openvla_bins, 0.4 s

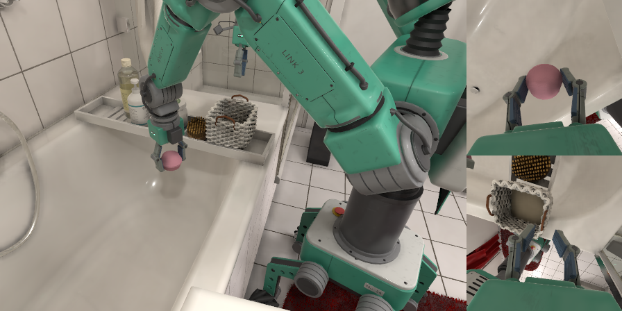R 21 -263 945, -11 91 40, 28 -36 89, 34. L -168 15 803, -3 76 64, 74 -42 53, 56. Base. Camera 1134, 4 -81 -59

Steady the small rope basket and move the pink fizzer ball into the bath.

131 120 129 128 128 128 75 106 189 166 129 127 130 114 128 128 128
